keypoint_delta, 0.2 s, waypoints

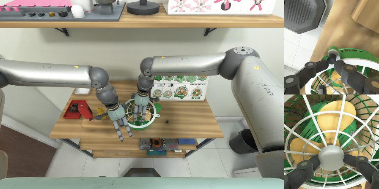R -20 575 363, -16 99 -4, -1 -4 -100, 32, tips 0 -26 144, 23 78 145, 0 24 145, -23 78 145. L -111 564 276, 14 99 -4, -35 8 93, 7, tips 0 13 145, 23 -102 129, 0 -12 146, -23 -98 134. Base. Head 0 50. Camera 697, 0 77 64, 100 0 0

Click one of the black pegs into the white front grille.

R500513498501499487501500517t500531486i500500500m500453474r500501499 L500501501502499493497500506t500495500i500500500m500504500r500495496 B500500500
